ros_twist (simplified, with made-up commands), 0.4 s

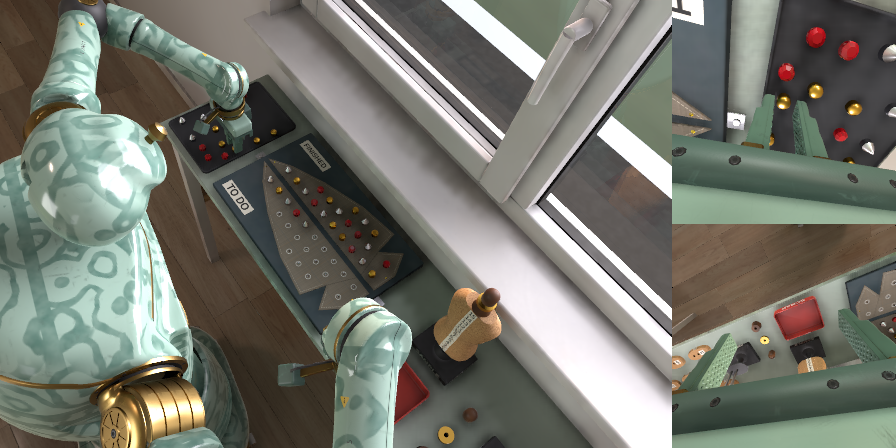R 342 -298 1094, 0 0 -100, 0 100 0, 110. L 400 383 811, -1 1 -100, -18 98 2, 22. Base. Camera 202 -416 1847, 27 42 -87, 90 -44 7

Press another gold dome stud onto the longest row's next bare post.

right_twist: {linear: {x: 0.000, y: 0.000, z: 0.000}, angular: {x: 0.00, y: 0.00, z: 0.00}}
right_gripper: {position: 0.110}
left_twist: {linear: {x: 0.000, y: -0.001, z: -0.025}, angular: {x: 0.00, y: 0.00, z: 0.00}}
left_gripper: {position: 0.022}
cmd_vel: {linear: {x: 0.000, y: 0.000}, angular: {z: 0.000}}
